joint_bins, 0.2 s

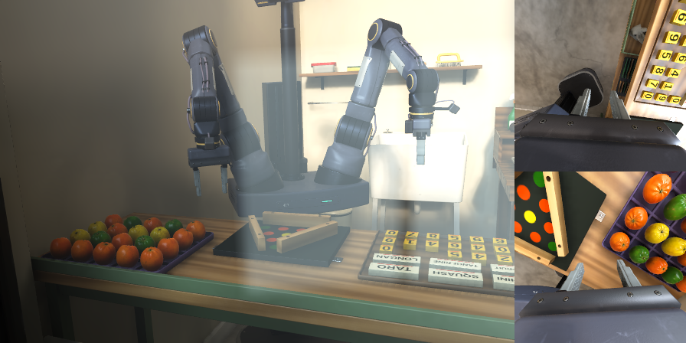R joints -6 5 -23 119 -21 53 -8, 337 -328 138, 0 1 -100, 6 -100 -1, 61. L joints -27 8 -32 111 -18 62 65, 375 282 183, 0 0 -100, 88 -47 0, 36. Torso joints 532. Base. Camera 1615 -421 443, -97 17 -20, 18 98 -5

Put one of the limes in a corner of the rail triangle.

153 140 115 120 138 111 85 142 128 128 128 128 128 128 128 84 128 128 128 128
